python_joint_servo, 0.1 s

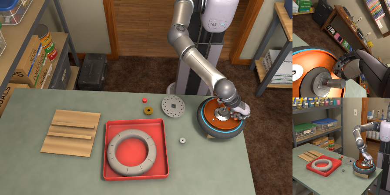R joints 93 17 79 58 -55 -57 -50, 590 47 121, 0 -1 -100, 16 99 -1, 17, tips 11 25 104, 20 55 105, 6 54 105, -8 34 52. Torso joints 829. Base. Camera 1128 -301 984, -58 -3 -81, -5 100 0
arm.servo_j([1.629, 0.294, 1.372, 1.009, -0.952, -0.994, -0.879])
arm.gripper.move(0.017)
arm.move_thumb(0.011, 0.025, 0.104)
arm.move_index(0.020, 0.055, 0.105)
arm.move_middle(0.006, 0.054, 0.105)
arm.move_ring(-0.008, 0.034, 0.052)
torso.move(0.829)
base.move(0.000, 0.000, 0.000)

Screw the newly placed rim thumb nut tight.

arm.servo_j([1.845, 0.347, 1.068, 1.335, -1.170, -0.609, -0.069])
arm.gripper.move(0.003)
arm.move_thumb(0.014, 0.041, 0.098)
arm.move_index(0.019, 0.047, 0.102)
arm.move_middle(0.004, 0.045, 0.101)
arm.move_ring(-0.008, 0.034, 0.050)
